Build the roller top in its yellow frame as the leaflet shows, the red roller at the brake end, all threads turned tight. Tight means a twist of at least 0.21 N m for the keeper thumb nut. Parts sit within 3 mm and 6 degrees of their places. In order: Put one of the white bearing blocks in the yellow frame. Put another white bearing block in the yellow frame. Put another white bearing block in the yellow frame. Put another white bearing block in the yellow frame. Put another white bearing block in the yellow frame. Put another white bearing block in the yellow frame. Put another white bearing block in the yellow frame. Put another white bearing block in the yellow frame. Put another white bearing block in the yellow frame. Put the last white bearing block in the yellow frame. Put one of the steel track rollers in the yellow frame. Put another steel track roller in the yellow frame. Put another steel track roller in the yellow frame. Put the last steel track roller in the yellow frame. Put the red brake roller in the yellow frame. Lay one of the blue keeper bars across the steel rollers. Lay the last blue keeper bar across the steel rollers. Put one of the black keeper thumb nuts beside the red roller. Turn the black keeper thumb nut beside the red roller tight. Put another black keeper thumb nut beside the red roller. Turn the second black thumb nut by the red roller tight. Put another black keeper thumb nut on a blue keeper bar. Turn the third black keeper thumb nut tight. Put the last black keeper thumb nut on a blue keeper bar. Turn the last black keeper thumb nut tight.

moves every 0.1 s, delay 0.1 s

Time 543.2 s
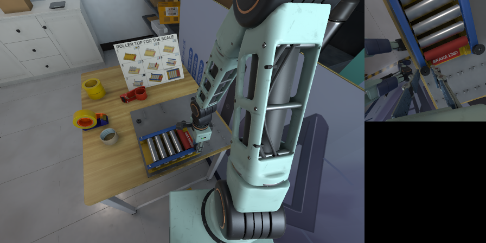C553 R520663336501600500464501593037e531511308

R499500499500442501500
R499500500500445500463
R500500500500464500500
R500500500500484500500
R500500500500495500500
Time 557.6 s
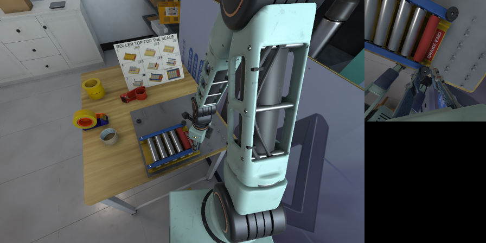C553 R519663335500600499548501588027e526511307

hold
hold
R501500501500525500500
R501500501500547500500
R502500501500545500500
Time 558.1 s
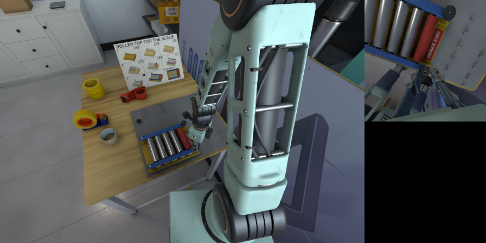C553 R519663335500600499567501574027e524511306

R502500501500534500500
R502500501500528500500
R503500501500527500500
R503500501500527500500
R503500501500527500500
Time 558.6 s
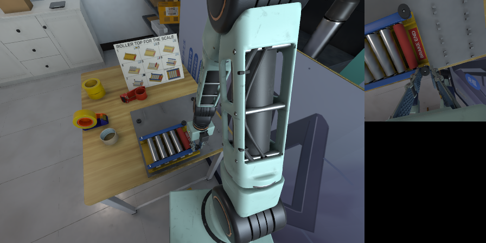C553 R519663335499600499597501525027e521511306

R504500501500527499500
R504499501500527499500
R504499501501527499500
R505499501501527499500
R505499501501527499500
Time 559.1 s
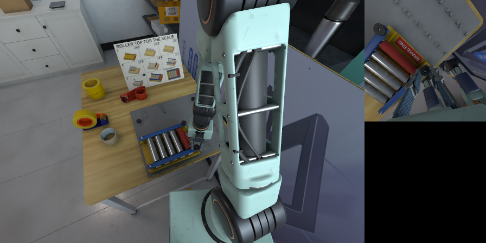C553 R519663335499600500597501477027e517511305

R505499501500527499500
R505499501500527499500
R506499501501528499500
R506499501501527499500
R506499501501527499500
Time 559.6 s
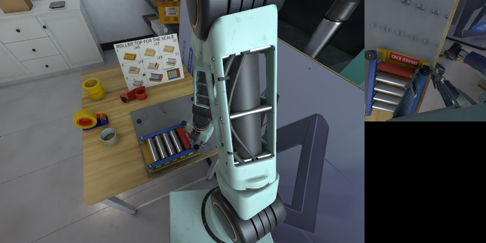C553 R518663335498600500576501435027e514512304

R506499501501527498500
R507499501501527498500e486502496
R507499500501527499500e486503496
R507499500501528498500e487503496
R507499500500528498500e488503497
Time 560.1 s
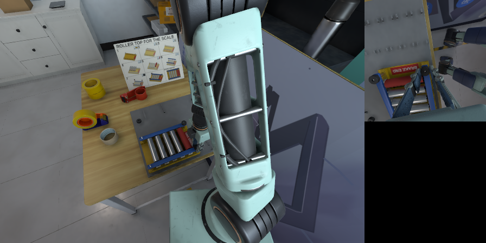C553 R518663335498600500538501407027e509512303

R507499499500528498500
R506499499500527498500
R506499499500525498500
R506499499500517498500
hold
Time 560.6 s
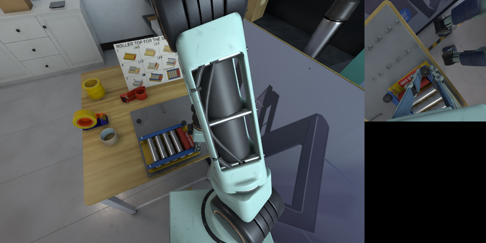C553 R518663336498600500494500400026e504513302

hold
R501500500500500500500
hold
hold
hold
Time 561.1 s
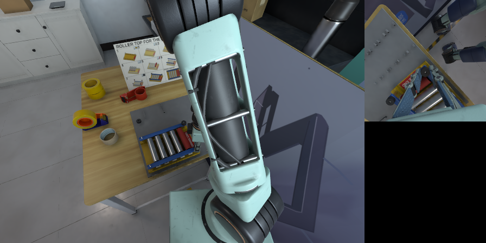C553 R518663336498600500492500400026e504514302

R503500500500505499511
R506499500500504499500
R505499500500482499500
R501500500500457499500
R499500500500446500500
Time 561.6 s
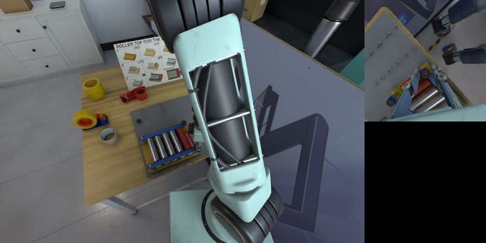C553 R520663336500600500510500401037e506513302

R499500500499443500500
R499500501499443500500
R498500501499443500500
R499500500500443501500
R499500500500443501500
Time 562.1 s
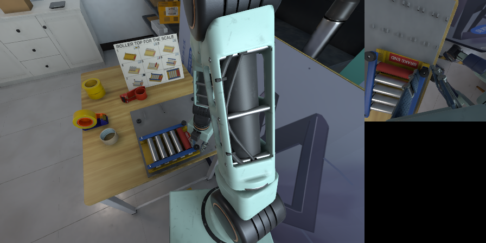C553 R519663336500600500593500463037e517511305

R500500500500443500500
R499500500500443500500
R499500500499444500500
R499499500499443500500e510500502
R499500500500443500500
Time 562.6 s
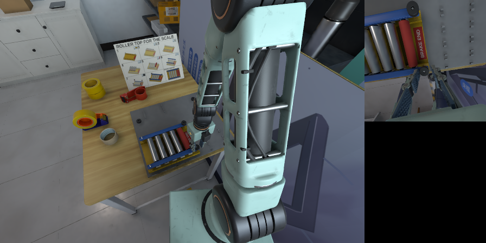C553 R520663336500600499576501565037e524511306

R499500500500443500500
R499500499500443500500
R499500500500447501463
R500500500500465501500
R500500500500485500500
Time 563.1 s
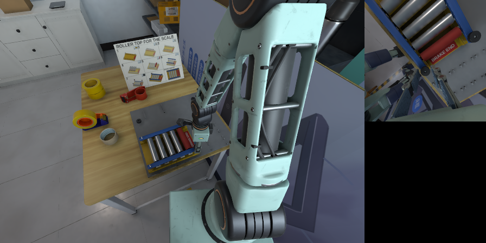C553 R520663336500600499483501599034e531511308

R499500499500495500500
hold
hold
hold
hold
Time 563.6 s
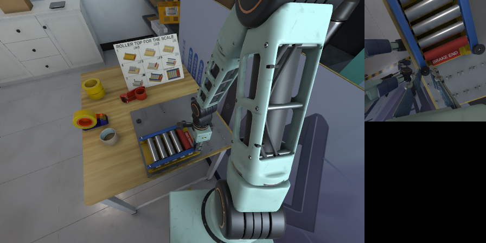C553 R520663336500600500476501597027e531511308

R500500500500524500500
R500500500500547500500
R500500500500545500500
R500500500500491500500
R500500500500474500500
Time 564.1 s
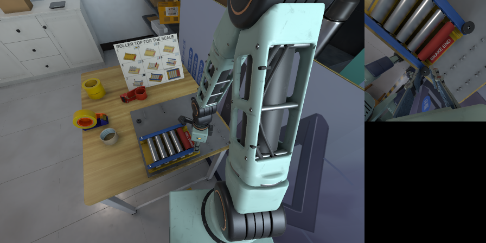C553 R520663336500600499521500598027e529511307

hold
hold
hold
R500500500500513500500
R500500500500525500513
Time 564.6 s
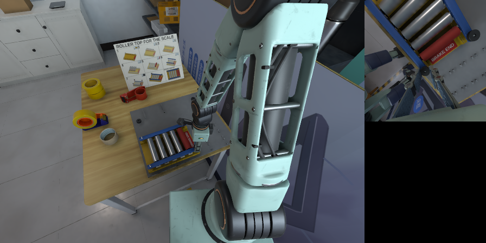C553 R519663336500600499508501600026e529511307

R500500500500519500500
hold
hold
R500498500
R499491501
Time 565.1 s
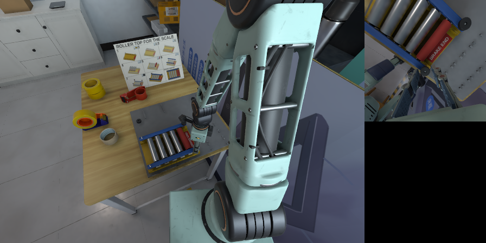C553 R519663336500600499525501597039e528511307

R495484504500499500505
R479485513500494500500
R463491522500489500500
R451497529500486500500
R446500532500484500500
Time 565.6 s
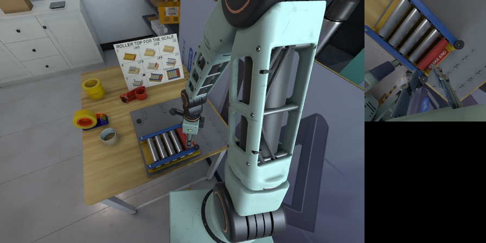C553 R505657344500600500511500599044e524510306

R445501533500483500500
R445501533500484501500
R445500533501484501500
R444500533501484501500
R444501532501484501500
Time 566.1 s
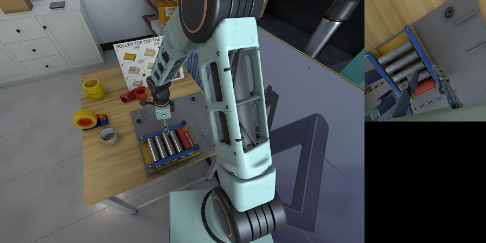C553 R474657362501600499480501598044e512522318

R445501533501484501500
R445500533501484500500
R446501532501484500500e472534516
R450504530501485501500
R458509526501488501500
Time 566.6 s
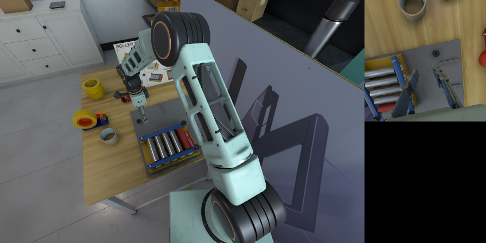C553 R445657380501600499451502587044e497541329

R473517517502492501500
R486524509
R496522504501499501500
R499516501
R500508500
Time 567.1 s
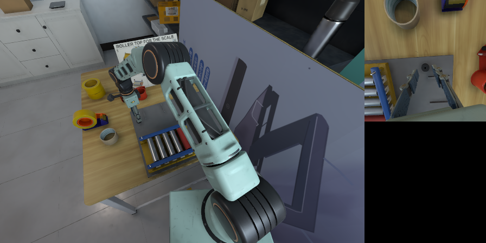C553 R437667384501600499445501583044e492552332

hold
hold
hold
hold
R500508500
R499515500
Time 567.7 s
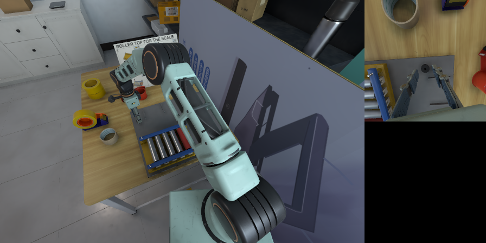C553 R437668385501600500445500583044e491554333

R499517500
R500512500500500500478
R501506500
R500502500
hold
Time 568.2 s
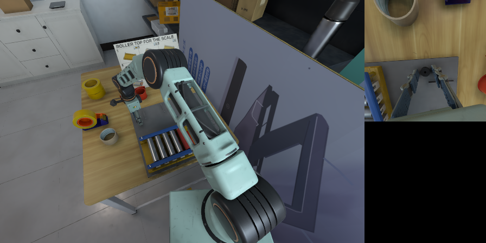C553 R437675384501600500445501583031e490557334

hold
hold
R500498500
R500489500
R500478500
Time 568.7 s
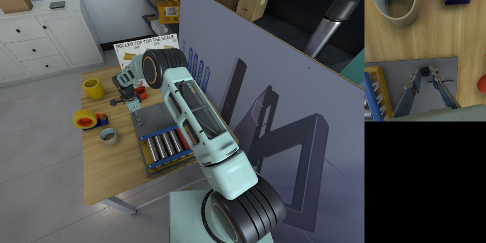C553 R437673384501600500445500583027e491556334

R501465498500498500500
R502458493500493500500
R507467480500480500500
R511482466499466500500
R514493459499457500500
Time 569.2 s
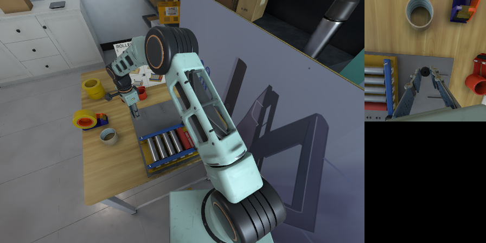C553 R440656376500600501423500564027e498540329

R515496455500453499500
R514498456500455499500
R513498458499458500500
R511500466499465500500
R509502474499473499500
